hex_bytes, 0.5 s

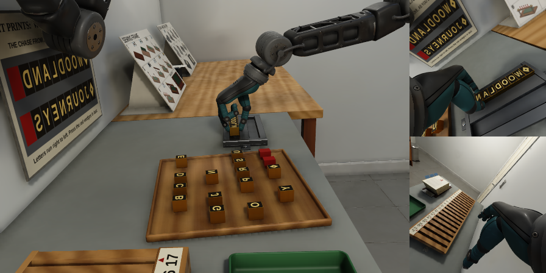R -266 -4 377, 0 100 0, -5 0 -100, 96, tips 15 -12 123, 21 106 124, 4 106 125, -13 107 122. L 53 298 856, 0 100 0, 100 0 -4, 10, tips 15 -28 124, 15 -61 125, 6 -45 63, -10 -43 56. Camera 1213, -3 35 94, 100 8 0

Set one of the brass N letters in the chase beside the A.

8008008008008008000008008008008008008008008008008008008008007FB818800800800FFF7DF8E48547E073D855800800800800800800
